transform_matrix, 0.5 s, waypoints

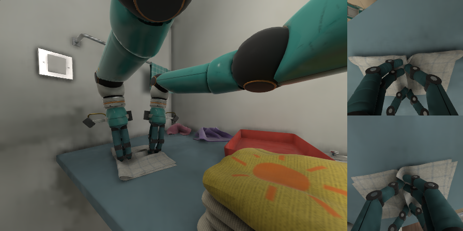R 598 47 19, -8 11 -99, -92 -40 3, 0, tips 0 -11 146, 12 3 146, -12 2 147. L 555 130 19, 3 -15 -99, 92 39 -3, 0, tips 0 7 146, 12 -11 146, -12 -7 147. Base. Head -3 3. Camera 193 -5 158, 100 -5 -5, -5 -100 0
right matrix: 0.392 -0.917 -0.080 0.598 -0.910 -0.399 0.114 0.047 -0.136 0.028 -0.990 0.019; gripper: 0.000; thumb: 0.000 -0.011 0.146; index: 0.012 0.003 0.146; middle: -0.012 0.002 0.147
left matrix: -0.389 0.921 0.033 0.555 0.909 0.389 -0.149 0.130 -0.150 -0.028 -0.988 0.019; gripper: 0.000; thumb: 0.000 0.007 0.146; index: 0.012 -0.011 0.146; middle: -0.012 -0.007 0.147
base: 0.000 0.000 0.000
head: -0.051 0.050

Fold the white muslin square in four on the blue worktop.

right matrix: 0.391 -0.917 -0.081 0.599 -0.910 -0.398 0.114 0.046 -0.137 0.029 -0.990 0.021; thumb: 0.000 0.020 0.127; index: 0.012 -0.018 0.134; middle: -0.012 -0.023 0.133
left matrix: -0.390 0.921 0.031 0.556 0.909 0.390 -0.149 0.131 -0.149 -0.030 -0.988 0.021; thumb: 0.000 -0.024 0.125; index: 0.012 0.011 0.134; middle: -0.012 0.018 0.133
head: -0.049 0.051
